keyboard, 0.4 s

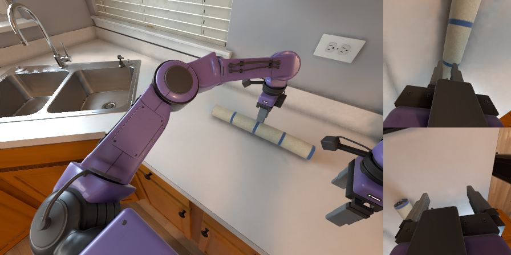R 344 398 154, 0 100 0, -60 0 -80, 94. L 271 427 479, 5 100 7, -60 9 -79, 23. Base. Camera 508, 0 71 70, 100 0 0

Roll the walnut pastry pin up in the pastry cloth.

L> a1 r1 s1
